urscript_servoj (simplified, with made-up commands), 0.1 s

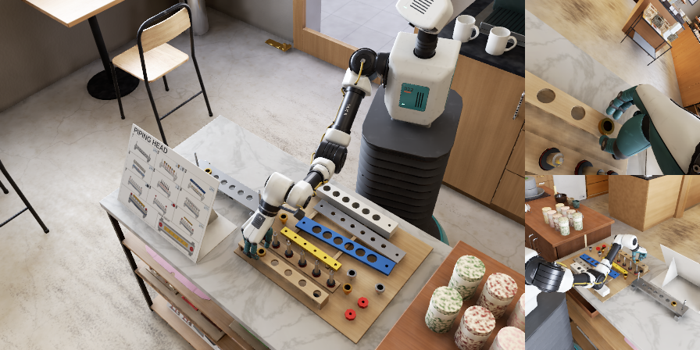R joints 53 6 68 -8 -80 19, 681 -316 864, 0 0 -100, 92 -39 0, 36, tips 15 21 124, 23 72 125, 6 72 125, -10 40 66, -21 39 59. Torso joints 264. Base. Camera 1489 112 2160, -62 -31 -73, -39 92 -6
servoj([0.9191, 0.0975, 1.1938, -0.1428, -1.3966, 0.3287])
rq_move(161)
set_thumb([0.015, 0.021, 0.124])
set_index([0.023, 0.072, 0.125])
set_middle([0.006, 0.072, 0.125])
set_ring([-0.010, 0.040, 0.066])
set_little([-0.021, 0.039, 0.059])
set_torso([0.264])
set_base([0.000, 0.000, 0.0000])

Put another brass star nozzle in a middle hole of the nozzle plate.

servoj([0.9131, 0.0971, 1.1929, -0.1432, -1.3898, 0.3305])
rq_move(179)
set_thumb([0.015, 0.025, 0.124])
set_index([0.023, 0.067, 0.125])
set_middle([0.006, 0.067, 0.125])
set_little([-0.020, 0.039, 0.059])
